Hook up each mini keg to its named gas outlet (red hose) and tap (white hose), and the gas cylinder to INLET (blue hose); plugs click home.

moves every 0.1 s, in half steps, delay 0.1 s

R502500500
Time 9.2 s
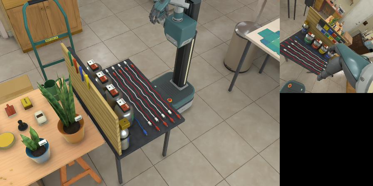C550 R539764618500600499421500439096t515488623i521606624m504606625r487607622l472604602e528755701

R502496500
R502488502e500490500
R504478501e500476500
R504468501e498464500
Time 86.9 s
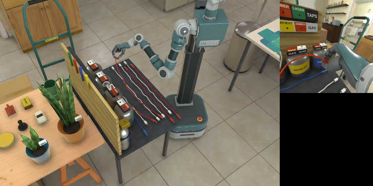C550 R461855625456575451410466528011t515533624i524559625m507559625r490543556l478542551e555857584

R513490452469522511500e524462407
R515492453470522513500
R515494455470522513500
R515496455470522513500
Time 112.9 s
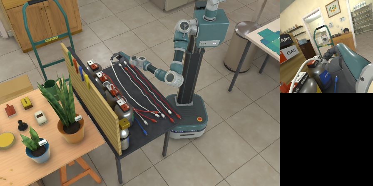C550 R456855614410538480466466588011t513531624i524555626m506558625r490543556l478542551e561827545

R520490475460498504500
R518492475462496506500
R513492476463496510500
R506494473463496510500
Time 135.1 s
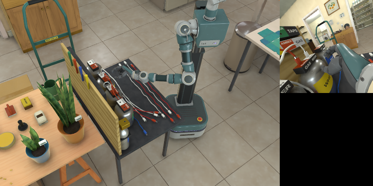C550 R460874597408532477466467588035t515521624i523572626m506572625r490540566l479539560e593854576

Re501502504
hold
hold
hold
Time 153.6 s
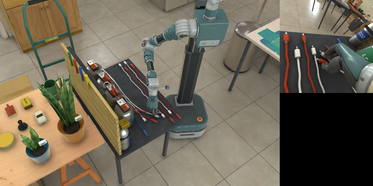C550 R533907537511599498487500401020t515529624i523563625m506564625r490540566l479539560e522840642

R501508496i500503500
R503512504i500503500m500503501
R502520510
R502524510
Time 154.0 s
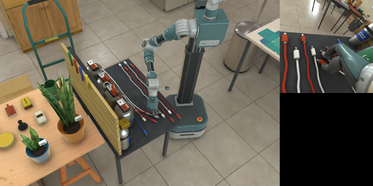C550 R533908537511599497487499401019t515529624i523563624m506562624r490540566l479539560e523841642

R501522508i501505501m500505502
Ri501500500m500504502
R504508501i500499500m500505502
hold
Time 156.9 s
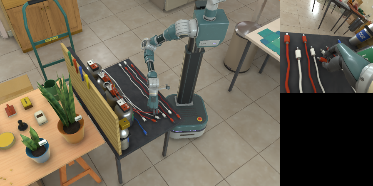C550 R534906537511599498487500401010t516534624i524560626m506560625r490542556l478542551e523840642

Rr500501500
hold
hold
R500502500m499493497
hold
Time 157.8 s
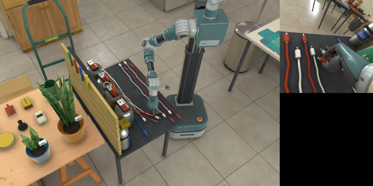C550 R534907537511599498487500401010t516534625i524560626m506559625r490543556l478542551e523840642

R502514500
R502504500
hold
Rt501517494m500492497
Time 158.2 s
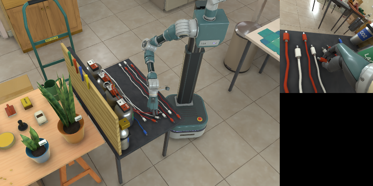C550 R534909537511599498487500401010t516534625i524560626m506559625r490543556l478542551e523841642

Rm500493497
Rt501516494
Rt500511496i499495498m500496498r500499502l500499501
Rt500502499i499501500m500502500r500499504l501499503
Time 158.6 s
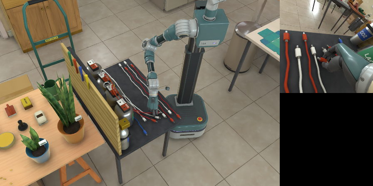C550 R534909537511599498487500401011t516534624i524560625m506559625r490543556l478542551e523841642

Rt499495500i500505500m501506501r500497507l501498507
Rt499494500i500505500m501506501r500498508l500499504
Rm501506500r500499505
Rt500498500m500504500l500500502
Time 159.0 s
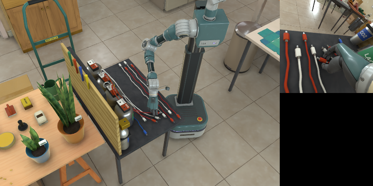C550 R534909537511599498487500401021t515528624i524565625m507564625r490540565l478540556e523841642

Rr500500501
Rm500502501r500500501
Rl500500501
R502498500
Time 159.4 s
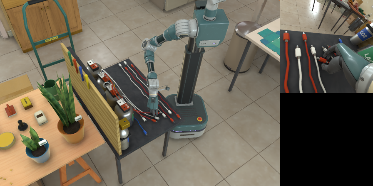C550 R534909537511599498487500401023t515528624i524565626m506566625r490540566l478540558e523841642

R503488504
R503474508l501499501
R503466510m500499500
R504466512m500498500
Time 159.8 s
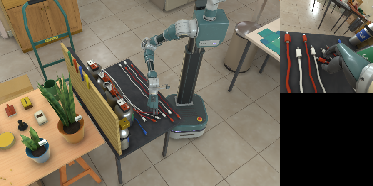C550 R534905539511599498487500401023t515528624i524565626m507567626r490540566l479539559e522839644

R503478508
hold
hold
hold
hold
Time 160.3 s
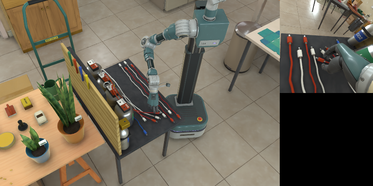C550 R534902540511599498487500401022t515528624i524565626m507565626r490540566l479539560e522838645

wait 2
R537506488t500505500i500494500m500494500
R568512480500498500500
R564520482i499494500m500494500
R534526495t500502500i499499500m500499500
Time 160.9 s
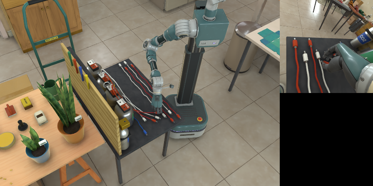C550 R544905537511599499488500401012t515532624i524560626m507560626r490540566l479539560e527844642

R510530502t500505499i499497499m500497499r500500499l500500499
R501532506t501511497i499495498m499494497r500500497l500500498
R500534510t501514495i499495498m499492496l501500497
Rt501509497i500497500m500495498r500500497
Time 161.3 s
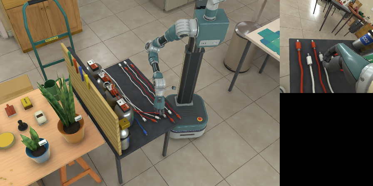C550 R545907535512599496488497401000t516542622i523553623m506553623r490540564l479539558e529846642

Rt500504499m500499500r500500497l501501497
Rt500495502i501503502m500504502r500500497
Rt499489503i501510503m500509502r500501504l500500503
R502524512t500485502i502518503m500514502r500501504l500499505
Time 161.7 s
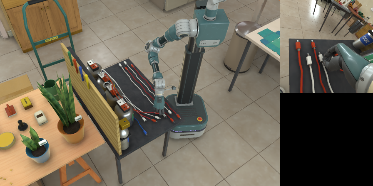C550 R545907535512599496488497401001t515538623i523553622m506557624r490540562l479540556e529846642

R502518510i502521504
Ri501521504r500500501
Rt500498500i500521504
R505516503i501521504
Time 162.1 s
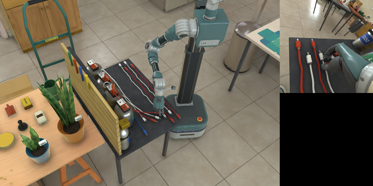C550 R545907536512599497487498401022t515527624i523562623m506567625r490540565l479539560e529845642

Ri501509502
Ri500493500
Ri500488499
hold
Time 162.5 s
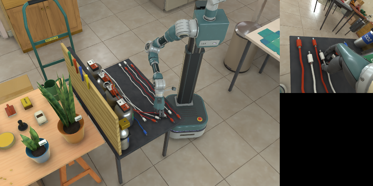C550 R545909537512599499488500401027t515527624i524571626m506567625r490540566l479539560e529846642

hold
hold
R482500501i500499500
R464500501
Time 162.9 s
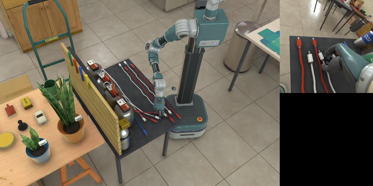C550 R544909537512599499488500401025t515527624i524567625m506567625r490540566l479539560e529845642

R454500501
R458500502
R472498502
hold
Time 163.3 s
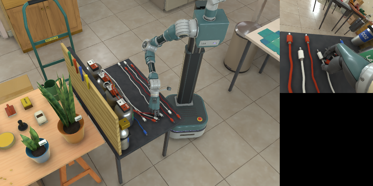C550 R535909537512599499488500401025t515527624i524567625m506567625r490540566l479539560e523841641

hold
hold
hold
R502500500
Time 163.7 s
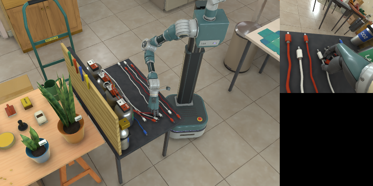C550 R535909537512599499488500401025t515527624i524567625m506567625r490540566l479539560e523841641

R502502500
R502504500
R502504502
R502504502m501500500
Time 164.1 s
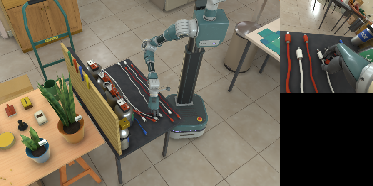C550 R535909537511599498488500401025t515527624i524567625m506567625r490540566l479539560e523841641

hold
hold
hold
Rt499500500
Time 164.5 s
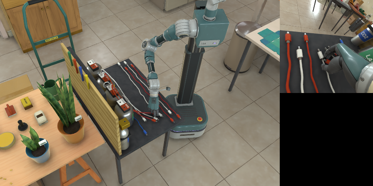C550 R535909537511599498488500401025t515527624i524567625m507567625r490540566l479539560e523841641

R502502500
R502504500
hold
R500504502m499501501
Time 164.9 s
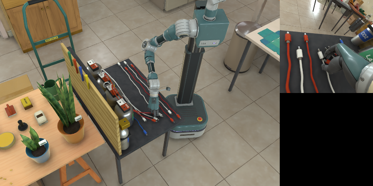C550 R536909537511599498488500401024t515527624i524567625m507566625r490540566l479539560e523841641

hold
Rt500500501
Rm500502501
hold
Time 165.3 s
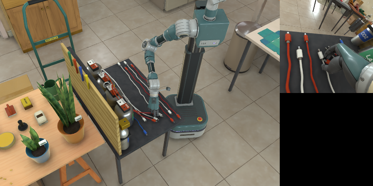C550 R536909537512599498488500401024t515527625i524567625m506566625r490540566l479539560e523841641

hold
hold
Rm500503501
Rt500499499
hold
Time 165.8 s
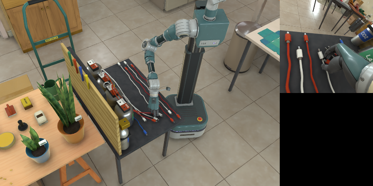C550 R535909537512599498488500401024t515527625i524567625m506566625r490540566l479539560e523841641

R494502499m500503502
R481500497
R477500495
R488500498
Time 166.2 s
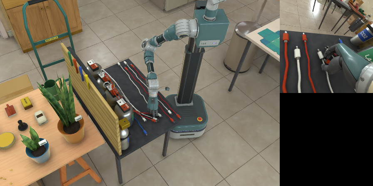C550 R533909536512599498488500401025t515527624i524567625m506567626r490540566l479539560e521840640

hold
hold
hold
Rt499500501
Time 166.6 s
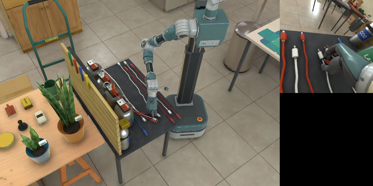C550 R532909536512599498488500401025t515527624i524567625m506567626r490540566l479539560e521840640

R498502500m500501500
R492502499
R483502496
R477500495
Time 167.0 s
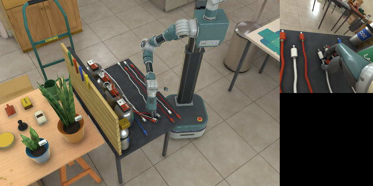C550 R531909536512599498488500401025t515527625i524567625m506567625r490540566l479539560e520839640

R479500495
R488500498m500501500
Rt499500499
hold
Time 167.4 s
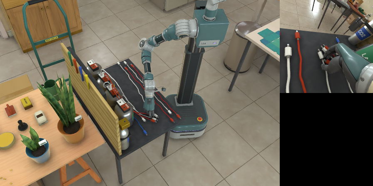C550 R527909535512599499488500401025t515527625i524567625m506568625r490540566l479539560e518838639

hold
Rt499499500
R498500500
R488500498m500499500
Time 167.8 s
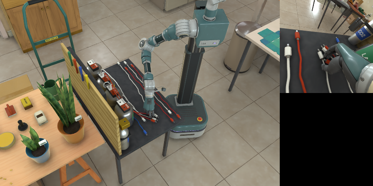C550 R527909535512599499488500401025t515527624i524567625m506568625r490540566l479539560e518838639

R479500495
R483500495
hold
hold
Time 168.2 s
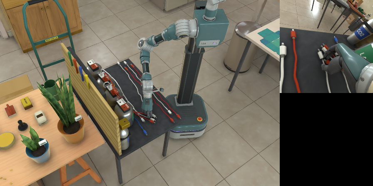C550 R524909534512599499488500401025t515527624i524567625m506566625r490540566l479539560e516836637

hold
R502500502
Rt499501500i500498500m500499500
Rt500504500i500495500m500495500
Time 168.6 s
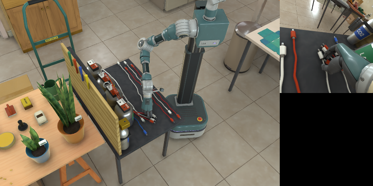C550 R524909534512599499488500401025t515527624i524566625m506567625r490540566l479539560e516836638

R504502501i500495500
R503508504t500504500i500499500m500495500
R503512508t500505500i500502500m500501500
R502514510
